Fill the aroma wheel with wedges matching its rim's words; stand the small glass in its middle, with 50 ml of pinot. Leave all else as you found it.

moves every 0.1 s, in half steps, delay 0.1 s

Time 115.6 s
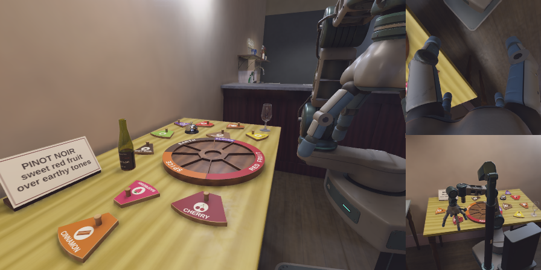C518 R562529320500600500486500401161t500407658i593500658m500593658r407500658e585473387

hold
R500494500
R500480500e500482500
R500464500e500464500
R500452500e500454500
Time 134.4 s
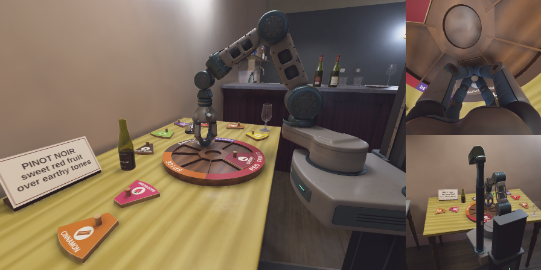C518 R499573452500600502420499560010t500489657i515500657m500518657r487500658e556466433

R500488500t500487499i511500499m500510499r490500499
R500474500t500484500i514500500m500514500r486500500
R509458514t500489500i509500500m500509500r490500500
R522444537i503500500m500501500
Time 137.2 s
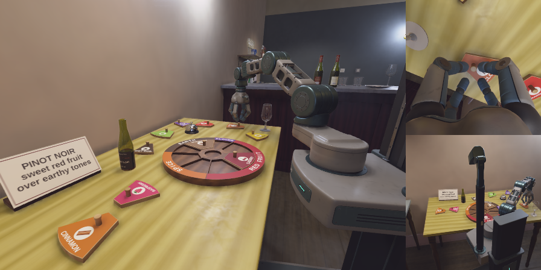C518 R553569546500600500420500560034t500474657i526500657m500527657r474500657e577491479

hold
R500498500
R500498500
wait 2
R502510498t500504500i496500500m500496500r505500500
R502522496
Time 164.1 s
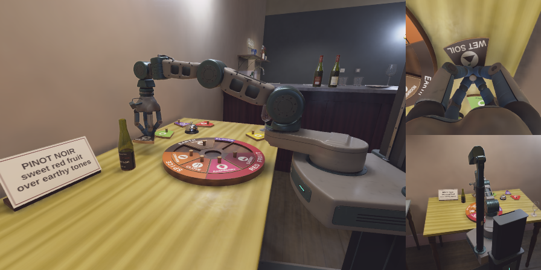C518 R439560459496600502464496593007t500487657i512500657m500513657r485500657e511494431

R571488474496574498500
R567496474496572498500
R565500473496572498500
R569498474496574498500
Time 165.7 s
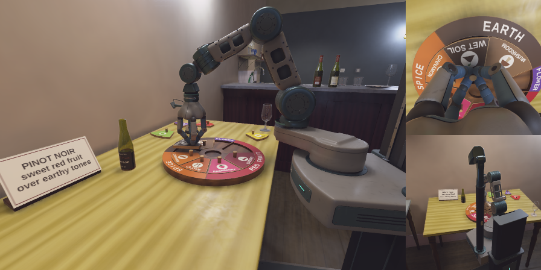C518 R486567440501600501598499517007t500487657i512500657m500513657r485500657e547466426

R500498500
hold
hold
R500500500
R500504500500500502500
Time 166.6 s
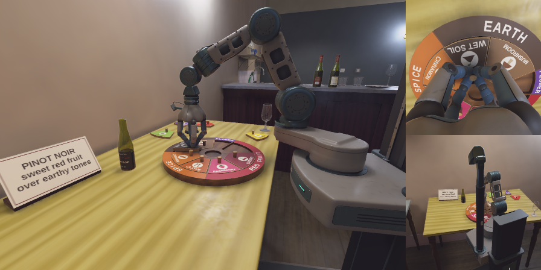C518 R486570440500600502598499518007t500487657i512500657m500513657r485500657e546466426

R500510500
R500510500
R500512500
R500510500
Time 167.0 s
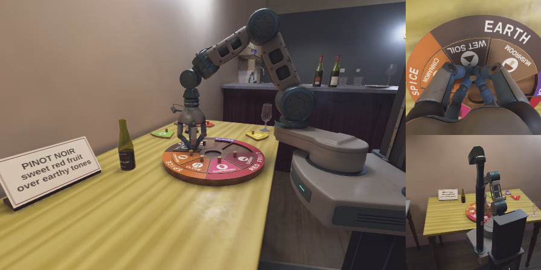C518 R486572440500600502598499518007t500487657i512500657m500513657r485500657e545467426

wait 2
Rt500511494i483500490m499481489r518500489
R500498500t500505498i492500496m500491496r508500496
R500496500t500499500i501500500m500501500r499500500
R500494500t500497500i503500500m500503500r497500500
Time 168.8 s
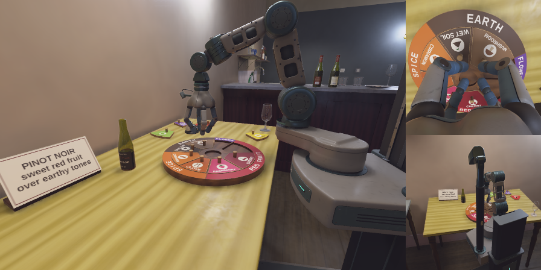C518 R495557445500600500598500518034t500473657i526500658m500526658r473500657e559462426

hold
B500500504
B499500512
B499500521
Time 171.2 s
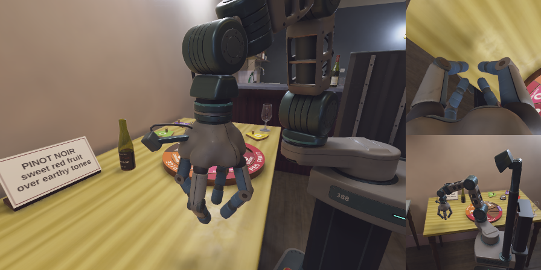C518 R504557318499600500537500593034t500473657i526500658m500526658r473500657e553462363

R498498502 B497500549
B497500542
B498500534
B499500527
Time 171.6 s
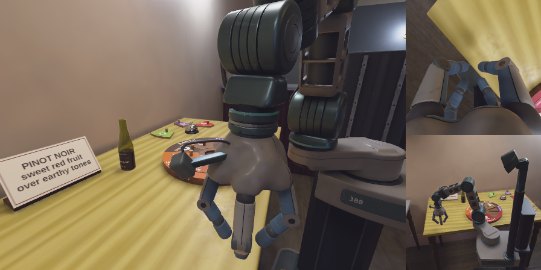C518 R513557306499600500525500597034t500473657i526500658m500526658r473500657e556462356

R500502500 B499500518
B499500510
R498500502 B497500503
B491500500
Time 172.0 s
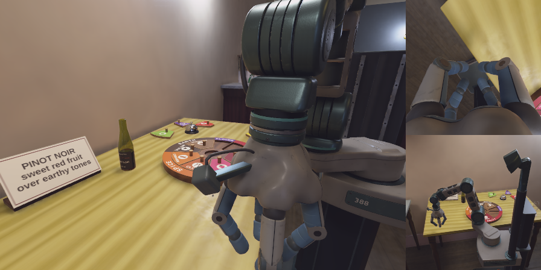C518 R518557301499600500521500598034t500473657i526500658m500526658r473500657e558462353

B482500500
B471500501
B461500502
B453500502
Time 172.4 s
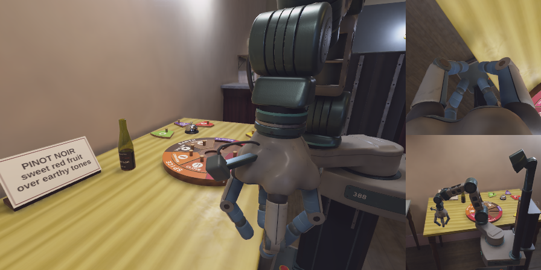C518 R522557310500600500521500598034t500473657i526500658m500526658r473500657e562462360

B446500503
B441500503
B437500503
B434500503
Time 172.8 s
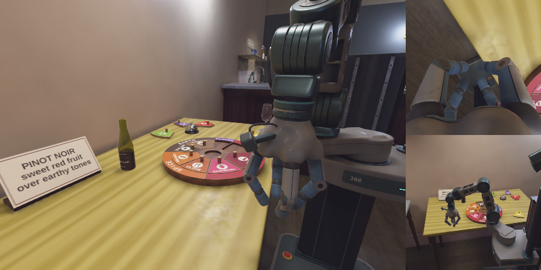C518 R535557330500600500520500598034t500473657i526500658m500526658r473500657e574462379

B434500503
B435500502
B438500502
B443500502
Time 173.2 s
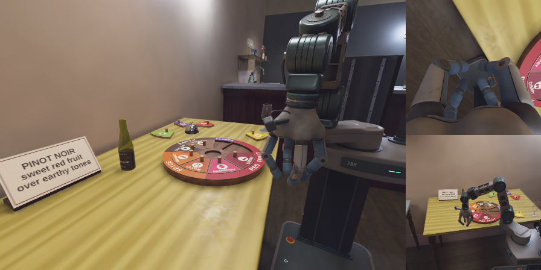C518 R550557355499600500520500598034t500473657i526500658m500526658r473500657e589462404

B450500502
B457500501
B465500501
B475500500
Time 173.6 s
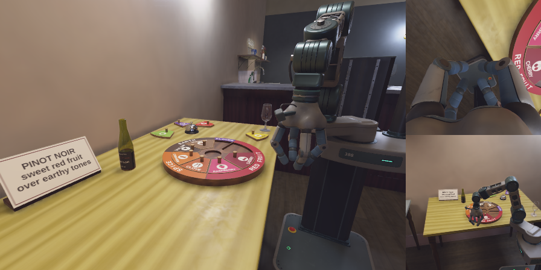C518 R562557375499600500519500598034t500473657i526500658m500526658r473500657e602462427

B485500500
hold
B501500494
B503500486
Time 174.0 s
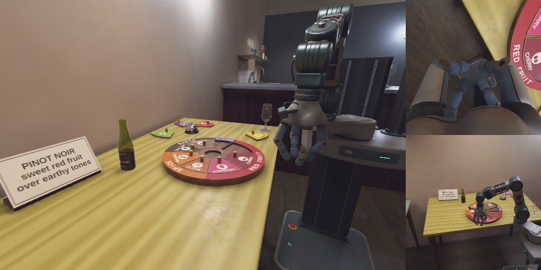C518 R564557378499600500519500598034t500473657i526500658m500526658r473500657e604462430

R500500500 B504500477
B505500470
R498500502 B506500464
B507499458
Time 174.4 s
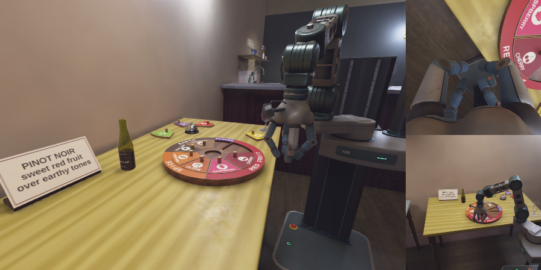C518 R556557384499600500527500596034t500473657i526500658m500526658r473500657e601462433

B508499451
B509499446
B511499441
B512499436
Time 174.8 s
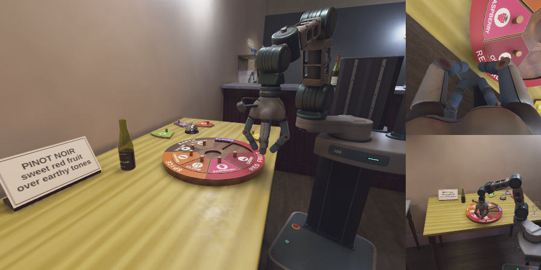C518 R544557398499600500540500592034t500473657i526500658m500526658r473500657e596462439

B512499431
R500500502 B512499427
Re496504508 B513499424
B514499422
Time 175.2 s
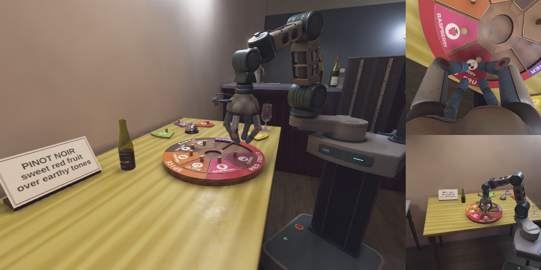C518 R530557421499600500559500581034t500473657i526500658m500526658r473500657e589462449

B514499420
B514499418
B514498417
B514498418
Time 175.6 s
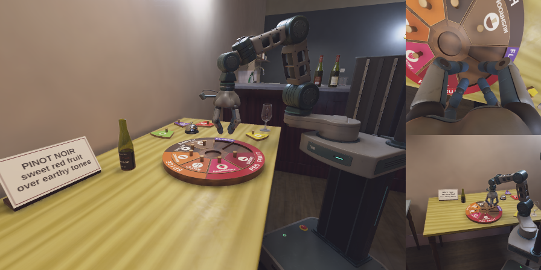C518 R520557451500600500577500564034t500473657i526500658m500526658r473500657e584462464

B514498420
B514499422
B514499424
B513499426
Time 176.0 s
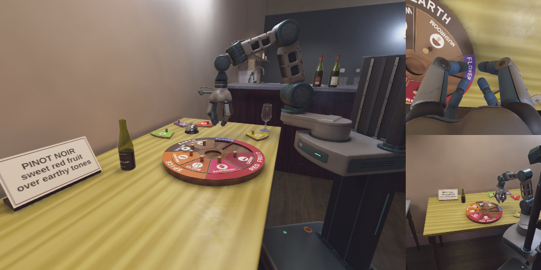C518 R517557482500600500590500543034t500473657i526500658m500526658r473500657e583462480

B512499429
B511499434
B510499439
B510499445
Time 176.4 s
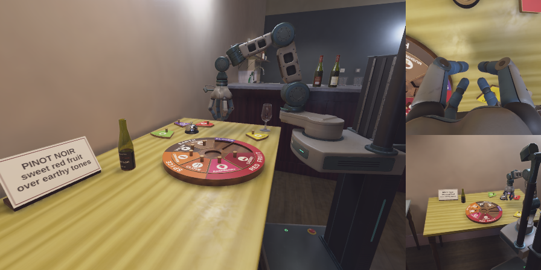C518 R523557511500600500598500520034t500473657i526500658m500526658r473500657e587462495

B509499450
B507499457
R500500498 B506499463
B505499470
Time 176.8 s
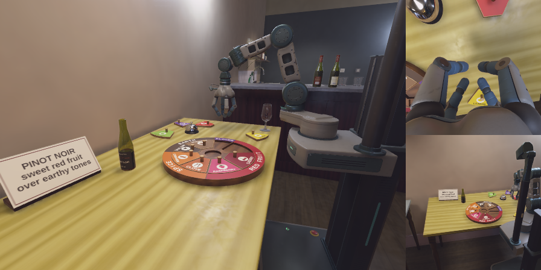C518 R528557526500600500600500508034t500473657i526500658m500526658r473500657e589462501

R498500498 B504499477
B503499484
R500498498 B501499491
hold
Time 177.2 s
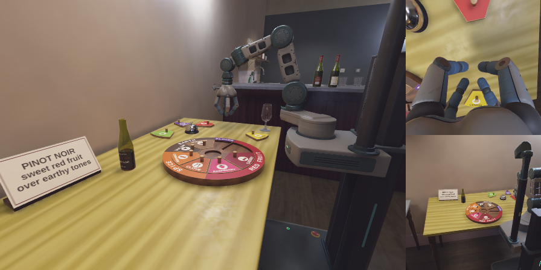C518 R531557533500600500600500501034t500473657i526500658m500526658r473500657e591462505

hold
hold
hold
R484500507500498500500 B500500500
R465500516500492502500
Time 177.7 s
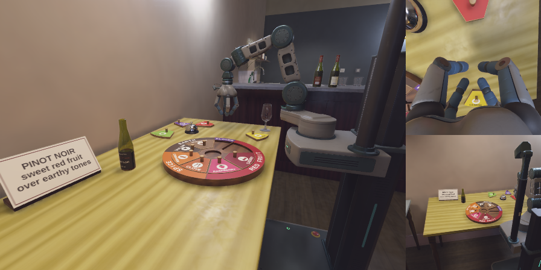C518 R531557533500600500600500501034t500473657i526500658m500526658r473500657e591462505

R437504527502474504500
R416504536506456506500
R406504541510440507500
R404504541513432509500
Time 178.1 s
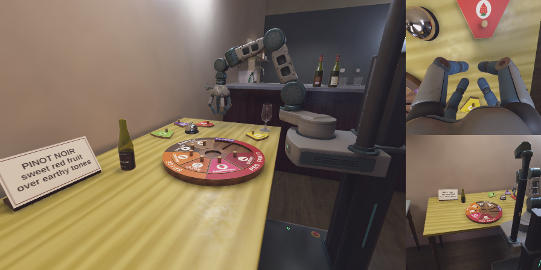C518 R517557540497600503597503525034t500473657i526500658m500526658r473500657e578467509

R406502543513428509500
R406504543514428507500
R406504541516428507500
R406504541518428505500
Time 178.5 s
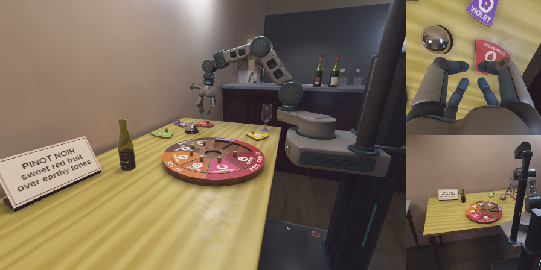C518 R499558548490599507576503565034t500473657i526500658m500526658r473500657e568473512

R406502543520430505500
R404504543520430505500
R406504541522430503500
R406508541524430503500
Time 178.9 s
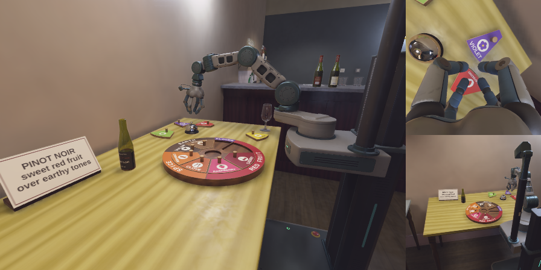C518 R476559558481597513527493596034t500473657i526500658m500526658r473500657e550488516

R408520539524438503500
R418532538520450503500
R449540523512470501500
R480538509506486500500
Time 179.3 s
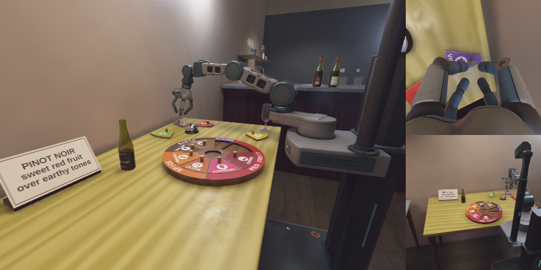C518 R460563565475595517489480597034t500473657i526500658m500526658r473500657e538502517

R496520504
hold
hold
hold
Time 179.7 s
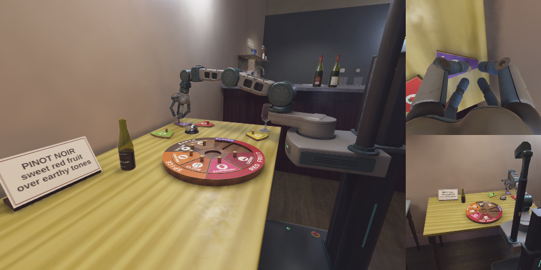C518 R457568566474595518483477596034t500473657i527500658m500526658r473500657e536507517

R502510496t500505500i495500500m500494500r504500500
R504520494
R504524496498500498500t500505500i495500500m500494500r504500500
R502524500t500505500i495500500m500494500r504500500
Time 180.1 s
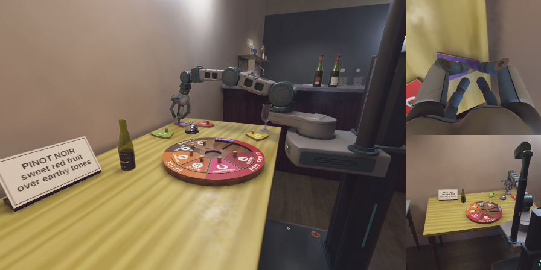C518 R458570566474595518483477596027t500476657i524500658m500523658r476500657e537506517

R498526500t500505500i495500500m500494500r504500500e498518504
R500522500t500505500i495500500m500494500r504500500e498516506
R500512502t500505500i495500500m500494499r504500500
Rt500505500i495500500m500494499r504500500
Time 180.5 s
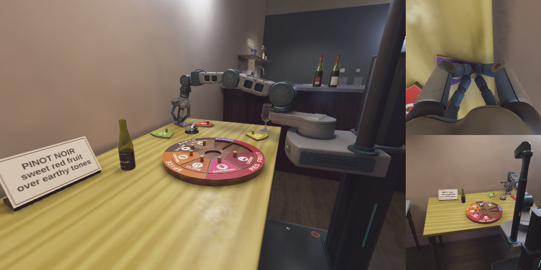C518 R458576566475595517483478596014t500483657i517500658m500516658r480500657e536510518

Rt500499500i495500500m500499499r504500500
Rt500499499i500500499r504500500
R500498500t500499499i500500499r505500500
R500484498t500505498i493500497m500493497r504500498
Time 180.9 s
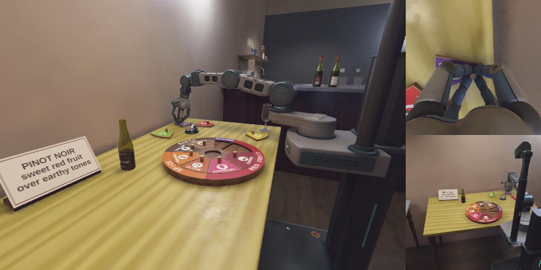C518 R458576566475595517483478596014t500483657i516500658m500515658r484500658e536510518

R500462498t500510496i485500493m500486493r511500494
R502428498t500512495i482500491m500483491r514500491
R505402490502498502500
R520402461502488498500i483500491m500483491r514500492
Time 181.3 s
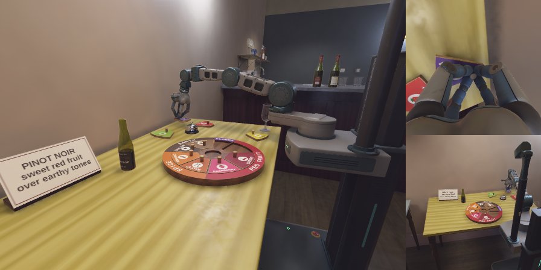C518 R458565565474595517483478596010t500485657i514500658m500514657r486500657e536507517

R536420432501476490500m500484492r513500493
R549450407501464486500m500483491r514500492e554416467
R554476393503452486500t500512494i481500489m500481489r516500491
R560490389503446486500t500513493i479500488m500479488r518500490
